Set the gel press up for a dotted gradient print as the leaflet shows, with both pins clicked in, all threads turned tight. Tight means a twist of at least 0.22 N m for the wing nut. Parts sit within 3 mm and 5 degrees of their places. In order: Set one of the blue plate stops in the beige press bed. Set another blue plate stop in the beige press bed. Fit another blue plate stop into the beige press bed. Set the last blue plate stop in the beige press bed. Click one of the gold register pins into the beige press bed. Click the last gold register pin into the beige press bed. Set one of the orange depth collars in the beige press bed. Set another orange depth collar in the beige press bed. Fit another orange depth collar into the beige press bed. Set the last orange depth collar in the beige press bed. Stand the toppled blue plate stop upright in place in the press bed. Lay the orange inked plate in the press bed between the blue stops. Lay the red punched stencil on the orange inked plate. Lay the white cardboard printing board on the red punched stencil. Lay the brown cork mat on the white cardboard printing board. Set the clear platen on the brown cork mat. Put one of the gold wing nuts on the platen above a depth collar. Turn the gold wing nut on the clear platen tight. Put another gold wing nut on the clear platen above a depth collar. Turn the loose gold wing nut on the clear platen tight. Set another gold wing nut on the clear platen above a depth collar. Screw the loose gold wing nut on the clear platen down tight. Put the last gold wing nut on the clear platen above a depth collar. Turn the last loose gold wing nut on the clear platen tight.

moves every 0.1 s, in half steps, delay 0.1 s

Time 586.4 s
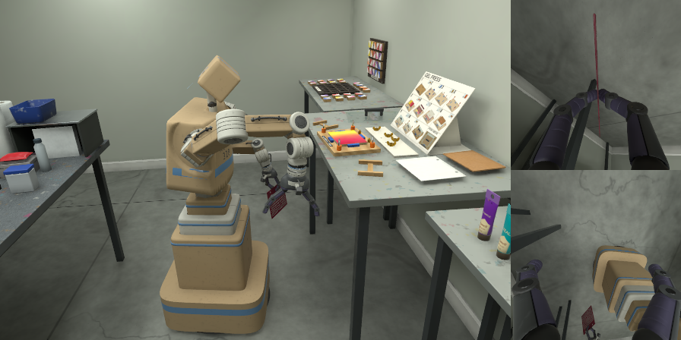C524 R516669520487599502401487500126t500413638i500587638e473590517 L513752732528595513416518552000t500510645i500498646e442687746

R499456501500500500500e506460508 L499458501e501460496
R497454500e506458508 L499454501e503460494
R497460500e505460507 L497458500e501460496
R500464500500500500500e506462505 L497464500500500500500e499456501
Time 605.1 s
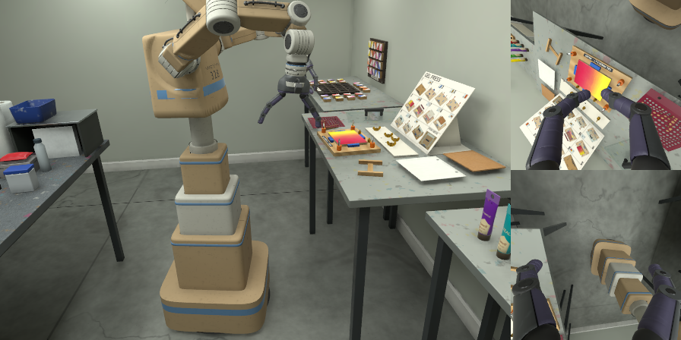C524 R517593520487599502401487500126t500413638i500587638e472513522 L558601681521586454459551576015t500516646i500485646e502536752

L469462583542496525500e502412448
L474450585538490521500e494416451
L476440584533484517500e487422455
L478436577527480514500e484434461
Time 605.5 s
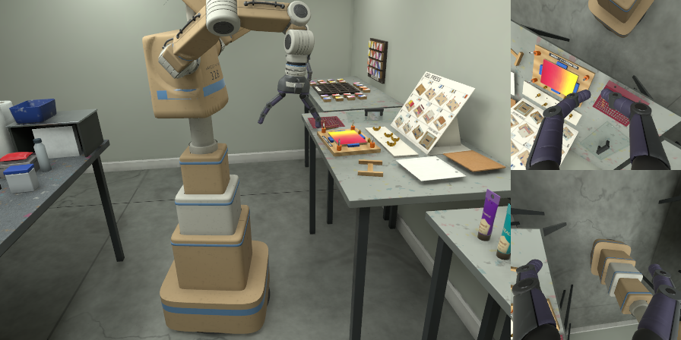C524 R517593520487599502401487500126t500413638i500587638e472513522 L551594699506598480449521584015t500516646i500485646e501518744

L479436567525480512500e483442462
L481440556520480508500e485450467
L482450543514484505500e488462472
L484460535510486504500e489472476
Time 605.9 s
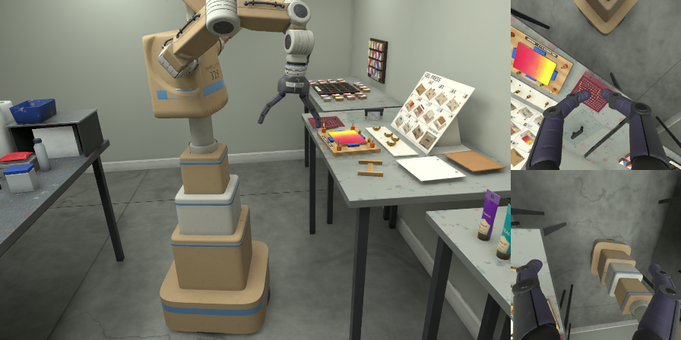C524 R516593520487599502401487500126t500413638i500587638e472513522 L547582713501600495436504577015t500516646i500485646e496505738

L490470523509490502500
L493482513
L496492504503498500500
L496498502
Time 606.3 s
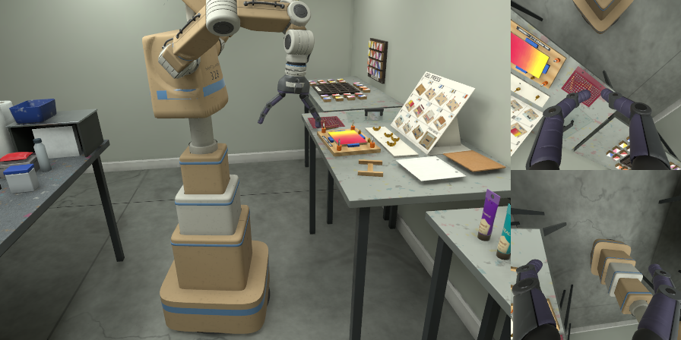C524 R516593520487599502401487500126t500413638i500587638e472513522 L546577717500600500432500573015t500516646i500485646e494501736

hold
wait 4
L496498499
hold
hold
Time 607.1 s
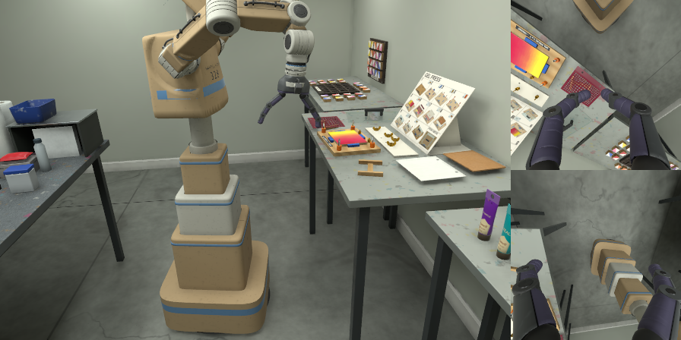C524 R517593520487599502401487500126t500413638i500587638e472513522 L546577717500600500432500573015t500516646i500485646e494501736

hold
Lt500506501i500494502
Lt500530504i500470505
Lt500560497i500439498
Lt500573483i500424483
Lt500557478i500438477
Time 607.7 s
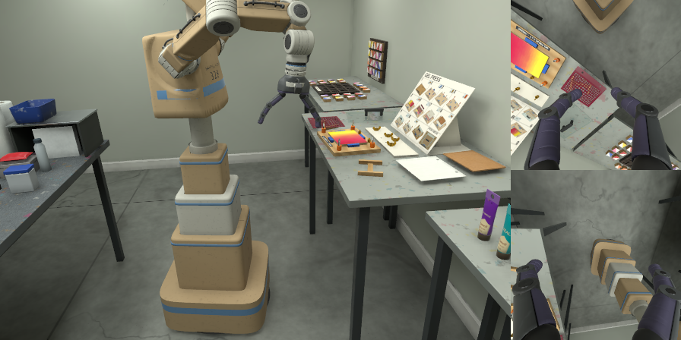C524 R517593520487599502401487500126t500413638i500587638e472513522 L546577717500600500432500573067t500543650i500460651e494501736

Lt500532480
Lt500513490
Lt500508493
hold
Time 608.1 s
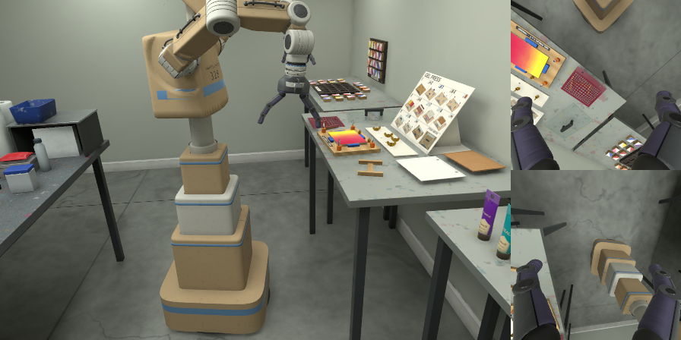C524 R516593520487599502401487500126t500413638i500587638e472513522 L546577717500600500432500573126t500596632i500399630e494501736

Lt500501498
Lt500498501i500501501
R496486502 L496506507500496500500t500494505i500506504
R496468502498500496500 L495520520500490500500
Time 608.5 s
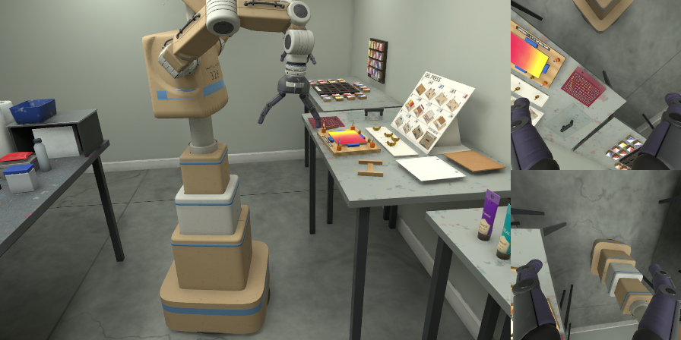C524 R516593520487599502401487500126t500413638i500587638e472513522 L546577717500600500432500573126t500601627i500398629e494501736

R496460502498500487500e473474494 L494534530500484500500t500496504
R493466502498500479500e448474477 L493540537499480499500t500491505i500513508
R490470502498500479500e448478477 L493538534499480499500t500499500i500501500
R489466503 L494530527500484500500
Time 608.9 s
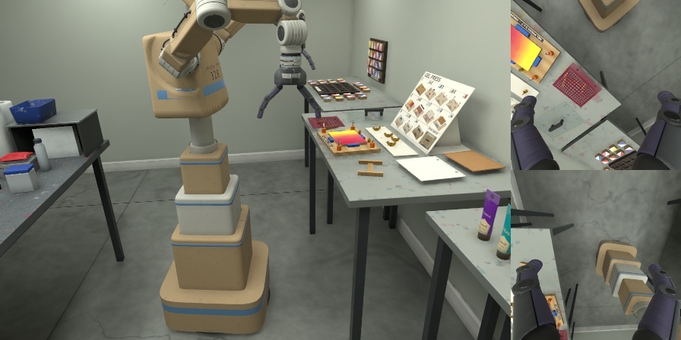C524 R516586520497600500400497500126t500413638i500587638e466509520 L545584723500600500423500564126t500593633i500408635e494504741

R490470502 L498518517500490500500
hold
L497500503
hold
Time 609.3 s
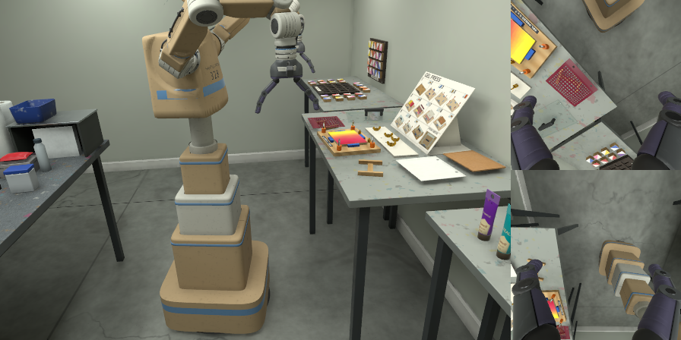C524 R515582521500600500400500500126t500413638i500587638e461506518 L545588726500600500420500560126t500596631i500406633e494507744

hold
hold
B501500500
B505498500
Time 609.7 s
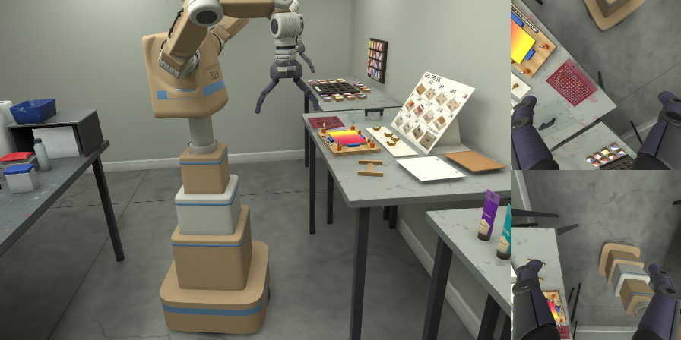C524 R515582520499600500400499500126t500413638i500587638e461506518 L545588726500600500420500560126t500596631i500406633e494507744

R499498501 B512495501
B520491501
B526488501
B533485501
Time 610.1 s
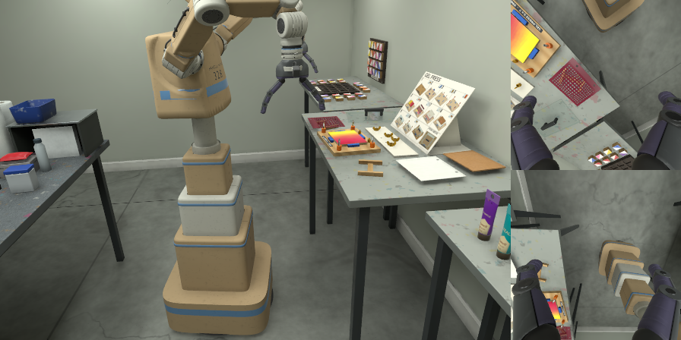C524 R521582518499600500400499500126t500413638i500587638e466506516 L550588723500600500420500560126t500596631i500406633e498508742

B538483501
B540482501
B541481501
B541481501
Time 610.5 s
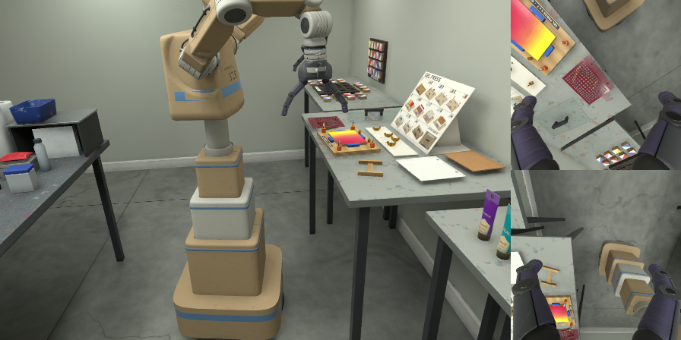C524 R536582509499600500400499499126t500413638i500587638e480506508 L565588715500600500419500559126t500596631i500406633e511507734

B538483501
B535485501
L496498502 B529487501
B522490501
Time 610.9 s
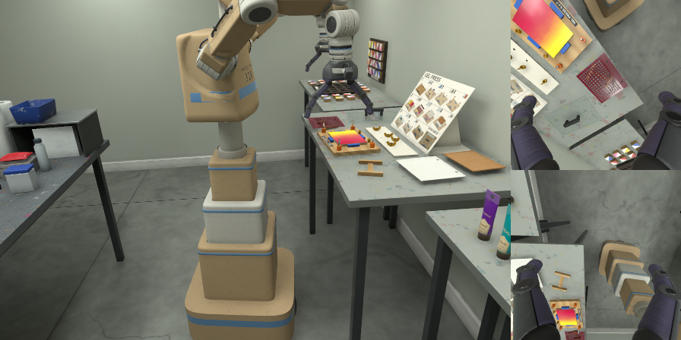C524 R551582500499600500400499499126t500413638i500587638e495506499 L579588706500600500419500559126t500596631i500406633e526507725

B514494501
hold
hold
hold
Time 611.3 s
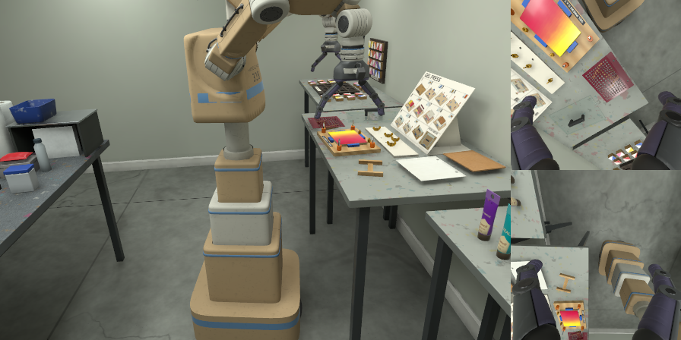C524 R556582498499600500400499499126t500413638i500587638e501506495 L583588703500600500419500559126t500596631i500406633e531507722

hold
hold
hold
hold
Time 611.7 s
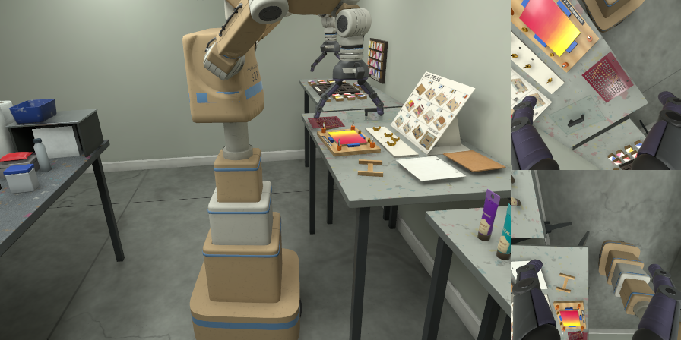C524 R556582498499600500400499499126t500413638i500587638e502506496 L583588704500600500419500559126t500596631i500406633e532507722

hold
L496520513500490500500
L497546524500480500500
L497568535500472500500
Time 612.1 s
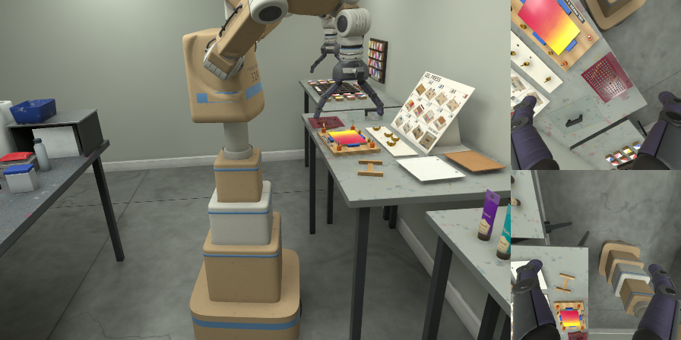C524 R555582498499600500400499499126t500413638i500587638e502506496 L583591705500600500417500555126t500596631i500406633e532508722

L497578541500468500500
L496584545500466500500
L496584545499464499500e510572534
L496582543500464497500e507572531
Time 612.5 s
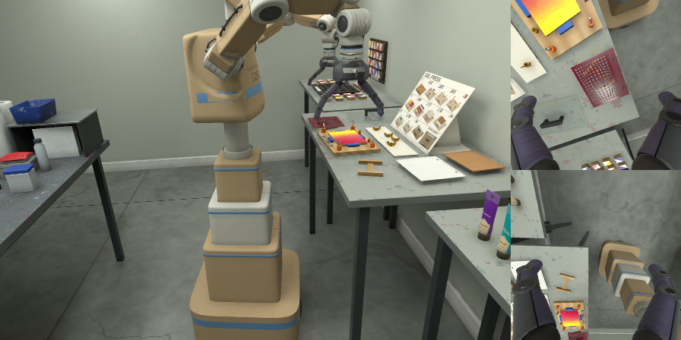C524 R555582498499600500400499499126t500413638i500587638e502506496 L583607714499600500406499535126t500596631i500406633e534518729

L496584545501464499500e505568524
L497588544501466499500e508568515
L496586540500468500500e506564511
L497590530501474499500e509564505
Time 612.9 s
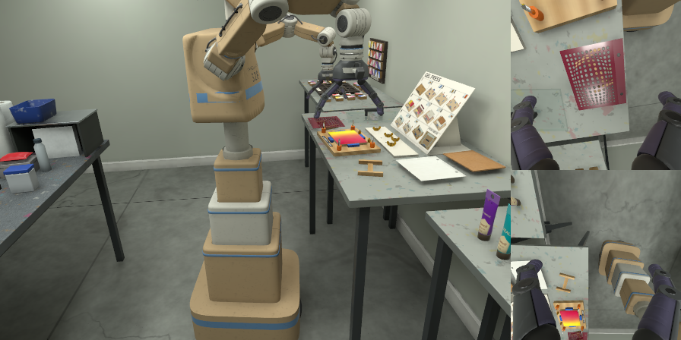C524 R555582498499600500400499499126t500413638i500587638e502506496 L583626723499600500401499511126t500596631i500406633e534532734

L497586521501484499500e511560500
L498568509500492497500e508550497
L497548503e508538497
L497526500
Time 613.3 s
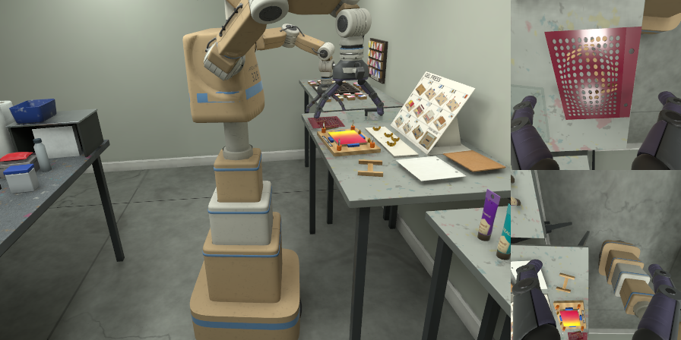C524 R555582498499600500400499499126t500413638i500587638e502506496 L583642726500600500400500500126t500596631i500406633e536544735

hold
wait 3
L499496499
L499494499
hold
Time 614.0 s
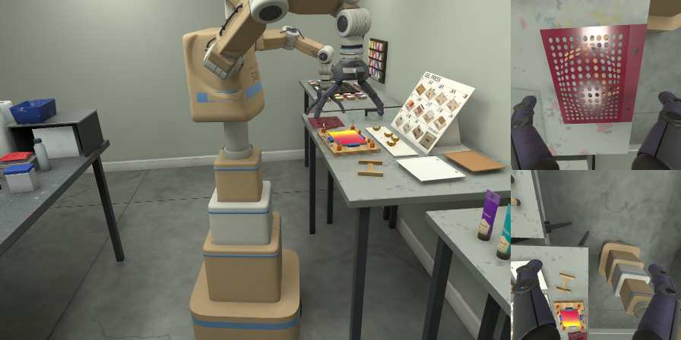C524 R555582498499600500400499499126t500413638i500587638e502506495 L583644726500600500400500500126t500596631i500406633e536547735

L499496499
hold
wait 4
L497518500
L496540502501498501500
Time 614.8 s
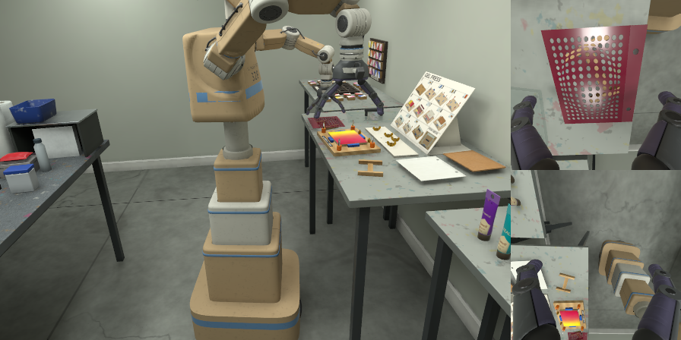C524 R555582498499600500400499499126t500413638i500587638e502506495 L583644726500600500400500500126t500596631i500406633e536547735

L496552502
L497548500
L497542500
L496534502
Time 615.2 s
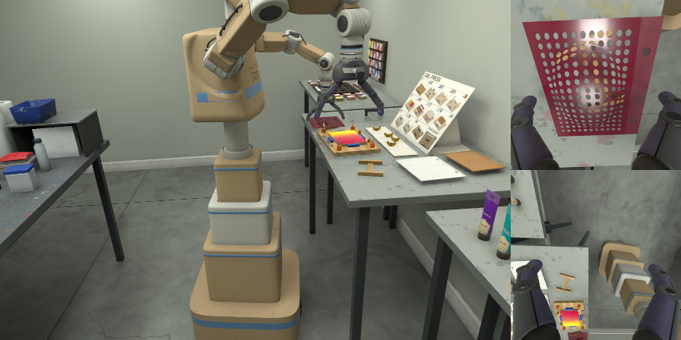C524 R556582498499600500400499499126t500413638i500587638e502506495 L583654727499600500400499499126t500596631i500406633e538553732

L496518499
L496506499
hold
hold
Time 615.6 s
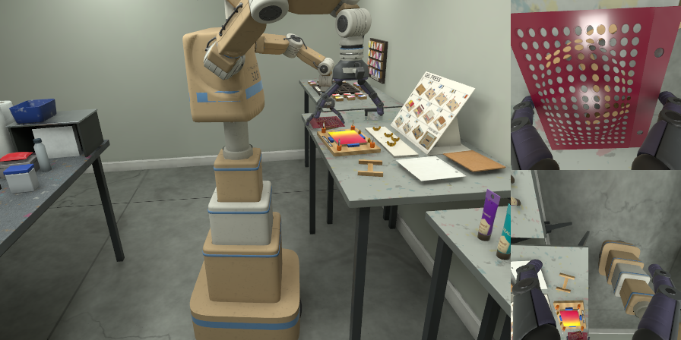C524 R555582498499600500400499499126t500413638i500587638e502506495 L583659727500600500400500499126t500596631i500406633e539556731

Lt500497504i500505504
hold
Lt500495504
Lt500494504i500503501
Lt500489506i500509505
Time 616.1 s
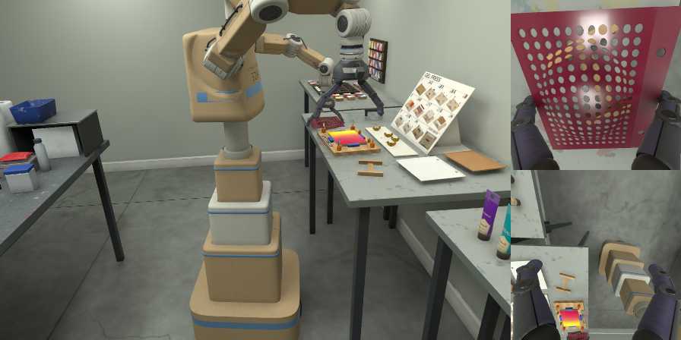C524 R555582498499600500400499499126t500413638i500587638e502506495 L583659727500600500400500499126t500593634i500407635e539556731

Lt500472512i500538514
Lt500454514i500568513
Lt500452512i500573510
Lt500455513i500568510
R499498501 Lt500457512i500564511
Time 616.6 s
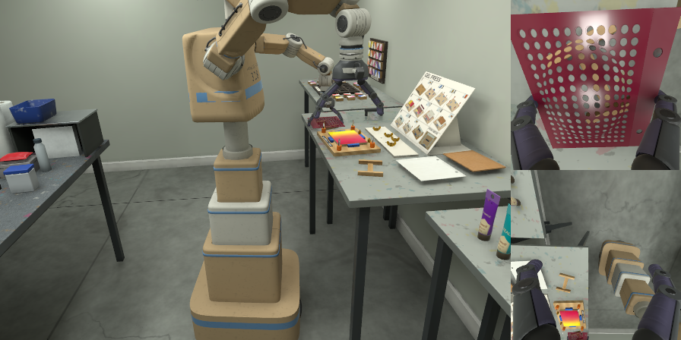C524 R555582498499600500400499499126t500413638i500587638e502506495 L583658727500600500400500499126t500587637i500411636e539556731

Lt500459512i500562511
Lt500461512i500559512
Lt500464512i500554513
Lt500468512i500549513
L500496500t500470511i500545513
L499492499t500473511i500542513
L497488500t500475510i500539512
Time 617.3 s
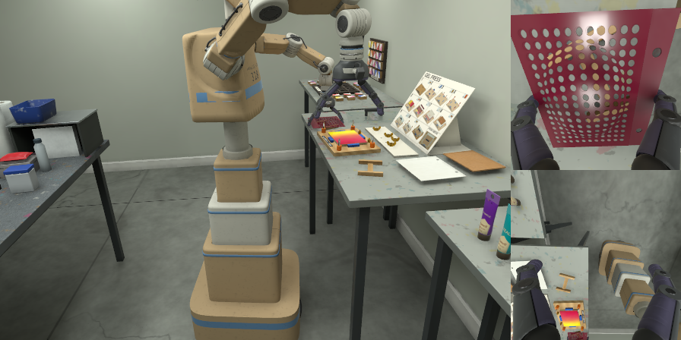C524 R556582498499600500400499499126t500413638i500587638e502506495 L583658727500600500400500499126t500588637i500411636e539555731

L496484502t500476510i500536512
L497486500t500477510i500535512
Lt500476510i500537512
Lt500474511i500540513
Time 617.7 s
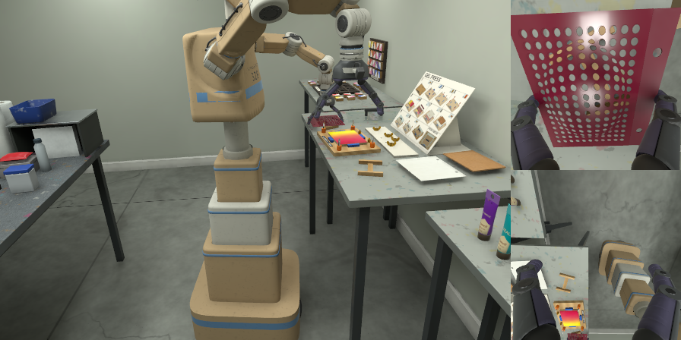C524 R555582498499600500400499499126t500413638i500587638e502506495 L583656727500600500400500499126t500589637i500411637e538554732

Li500541513
L497496500t500472511i500544513
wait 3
L499486499
L499474499
L497456500
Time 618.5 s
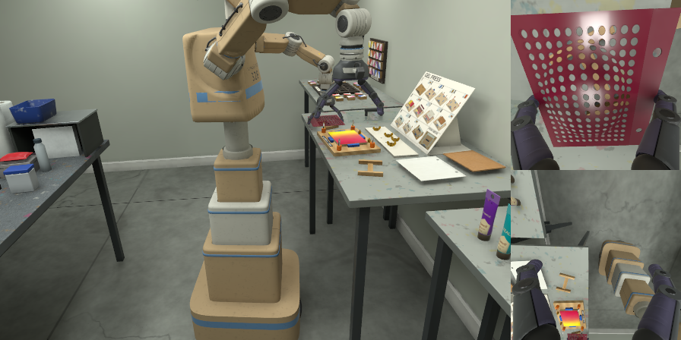C524 R556582498499600500400499499126t500413638i500587638e502506495 L583655727500600500400500499126t500588637i500411637e538554732

L494444500
L497428497500502500500
L498418493499506501500e497452503
L502426483499520501500t500474511
